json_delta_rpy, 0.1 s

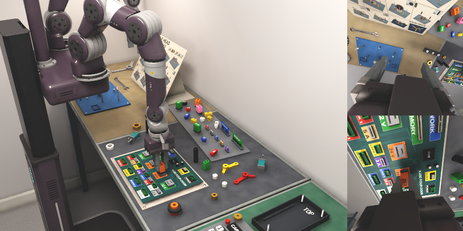R 188 -439 51, 1 0 -100, 100 -7 1, 20. L 386 148 289, 0 0 -100, 0 -100 0, 94. Base. Camera -301 -1407 846, 43 76 -48, 86 -51 -3

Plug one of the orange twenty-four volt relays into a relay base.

{"right": {"position": {"x": -0.1, "y": 0.1, "z": -1.2}, "grip": 0.00}}
